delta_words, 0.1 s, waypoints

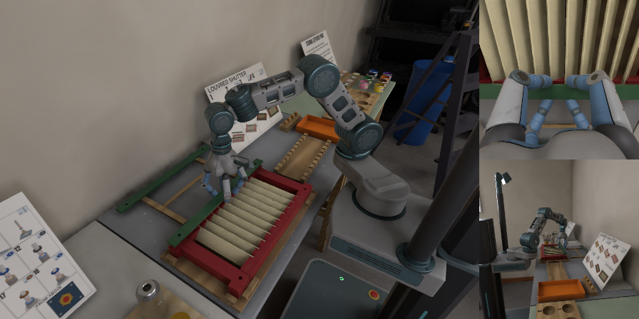R -44 621 677, 4 100 -3, -98 3 -19, 44, tips 0 -32 156, 31 0 157, 0 31 157, -31 0 157. Base. Camera 696, 0 59 81, 100 -1 0

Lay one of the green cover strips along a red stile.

R down 10 tipaway 0 close 14t500507498i488498495m501489496r511498496 B500500500
